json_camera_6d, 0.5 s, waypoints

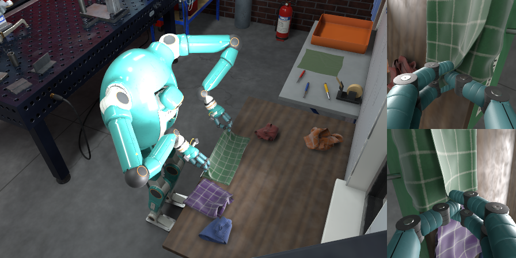R 58 185 1589, 67 66 33, 62 -25 -75, 0, tips 0 2 141, 12 5 146, -12 0 144. L 185 -2 1772, 59 77 23, -69 33 64, 0, tips 0 0 141, 12 -5 146, -12 -1 144. Base. Camera 2078, -4 -71 -70
{"right": {"position": [0.058, 0.185, 1.589], "rotation": [0.415, -0.707, 0.573, 0.615, -0.246, -0.749], "gripper": 0.000, "thumb": [0.000, 0.002, 0.141], "index": [0.012, 0.005, 0.146], "middle": [-0.012, 0.000, 0.144]}, "left": {"position": [0.185, -0.002, 1.772], "rotation": [-0.420, 0.539, -0.730, -0.692, 0.330, 0.642], "gripper": 0.000, "thumb": [0.000, 0.000, 0.141], "index": [0.012, -0.005, 0.146], "middle": [-0.012, -0.001, 0.144]}, "base": [0.000, 0.000, 0.000]}

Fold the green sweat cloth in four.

{"right": {"position": [0.055, 0.186, 1.592], "rotation": [0.415, -0.706, 0.573, 0.612, -0.250, -0.751], "gripper": 0.000, "thumb": [0.000, 0.016, 0.133], "index": [0.012, -0.012, 0.137], "middle": [-0.012, -0.011, 0.137]}, "left": {"position": [0.183, -0.001, 1.774], "rotation": [-0.422, 0.539, -0.729, -0.683, 0.340, 0.647], "gripper": 0.000, "thumb": [0.000, -0.014, 0.133], "index": [0.012, 0.011, 0.137], "middle": [-0.012, 0.010, 0.137]}, "base": [0.000, 0.000, 0.000]}
